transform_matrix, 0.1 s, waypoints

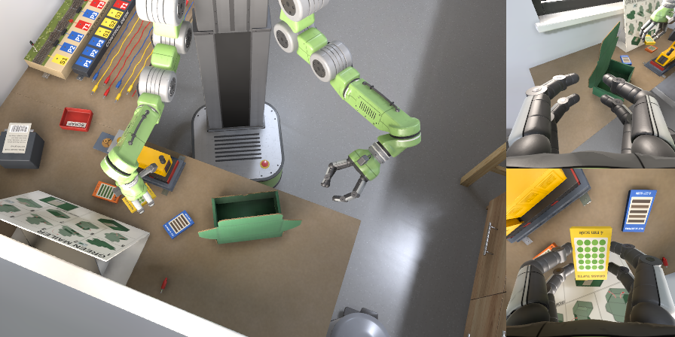R 516 -335 946, 3 -3 -100, 82 57 0, 50, tips 18 -32 146, 18 34 146, -18 33 146, -18 -33 146. L 589 243 1092, 44 -76 -47, -87 -50 0, 34, tips 19 25 147, 18 -25 146, -18 -25 147, -18 25 146. Base. Camera 991 -36 2281, -38 5 -92, 8 100 2
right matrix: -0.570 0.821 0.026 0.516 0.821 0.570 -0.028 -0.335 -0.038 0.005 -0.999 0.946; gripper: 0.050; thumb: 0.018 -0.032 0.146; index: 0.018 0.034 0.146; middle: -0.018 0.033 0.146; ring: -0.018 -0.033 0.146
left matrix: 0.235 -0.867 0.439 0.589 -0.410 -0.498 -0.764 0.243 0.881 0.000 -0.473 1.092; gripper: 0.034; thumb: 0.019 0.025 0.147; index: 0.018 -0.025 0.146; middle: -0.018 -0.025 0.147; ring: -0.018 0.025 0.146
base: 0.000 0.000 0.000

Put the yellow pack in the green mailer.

right matrix: -0.703 0.710 0.048 0.533 0.709 0.704 -0.022 -0.281 -0.049 0.019 -0.999 0.948; gripper: 0.035; thumb: 0.018 -0.021 0.144; index: 0.018 0.016 0.143; middle: -0.018 0.017 0.142; ring: -0.018 -0.017 0.143
left matrix: 0.234 -0.867 0.439 0.588 -0.409 -0.498 -0.765 0.243 0.882 -0.001 -0.472 1.092; index: 0.018 -0.025 0.147; ring: -0.018 0.023 0.146
base: 0.000 -0.001 0.001
